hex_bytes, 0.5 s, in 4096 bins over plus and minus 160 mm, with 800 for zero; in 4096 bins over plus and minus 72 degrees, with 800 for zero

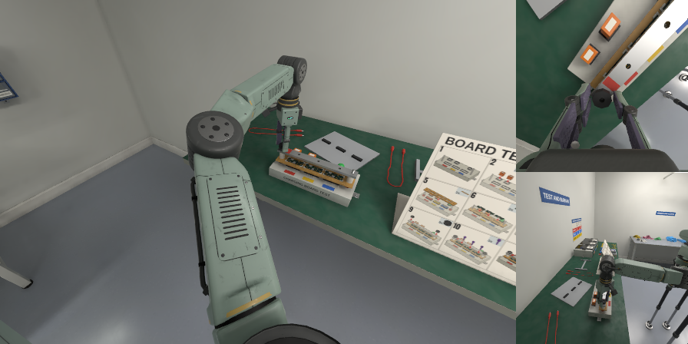R 93 411 624, 0 100 0, 13 0 -99, 38. Base. Head 23 41. Camera 535, 0 66 75, 100 0 0

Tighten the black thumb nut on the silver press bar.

8018028027FE7FE6B9AF2800800800800800
